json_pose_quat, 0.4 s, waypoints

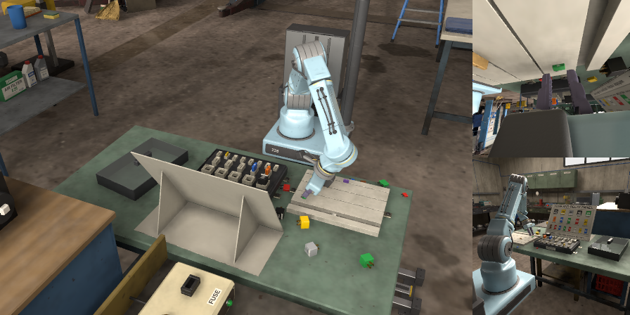R 538 193 42, -1 -44 -90, 100 0 -1, 23. Base. Camera 1688 454 941, -76 -34 -56, -41 91 -1
{"arm": {"position": [0.538, 0.193, 0.042], "rotation": [0.154, 0.688, 0.690, -0.165], "gripper": 0.023}, "base": [0.000, 0.000, 0.000]}

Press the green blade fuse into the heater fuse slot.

{"arm": {"position": [0.536, 0.209, 0.049], "rotation": [0.324, 0.626, 0.630, -0.326], "gripper": 0.026}}
